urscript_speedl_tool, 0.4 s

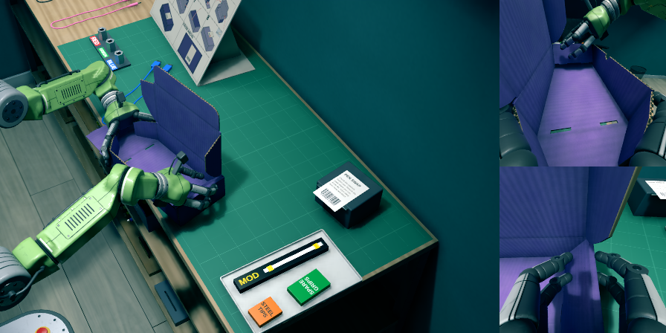R -112 1173 1014, 59 63 51, 68 -3 -74, 31, tips 18 -22 147, 18 26 147, -18 25 147, -18 -25 147. L -279 1198 1168, 53 29 -79, -83 0 -55, 126, tips 18 96 130, 18 -90 136, -18 -85 139, -18 94 134. Base. Camera 2033, 0 73 68, 100 0 0

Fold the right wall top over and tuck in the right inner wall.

speedl(in_tool([-0.019, 0.008, 0.034, 0.05, -0.09, 0.02]), a=5) # right
rq_move(209) # right
set_thumb([0.000, 0.014, 0.000]) # right
set_index([0.000, 0.003, 0.002]) # right
set_middle([0.000, 0.002, 0.002]) # right
set_ring([0.000, -0.001, -0.002]) # right
speedl(in_tool([0.000, 0.000, 0.000, 0.00, 0.00, 0.00]), a=5) # left
rq_move(0) # left
set_thumb([0.000, 0.000, 0.000]) # left
set_index([0.000, 0.000, 0.000]) # left
set_middle([0.000, 0.000, 0.000]) # left
set_ring([0.000, 0.000, 0.000]) # left
set_base([0.000, 0.000, 0.000])
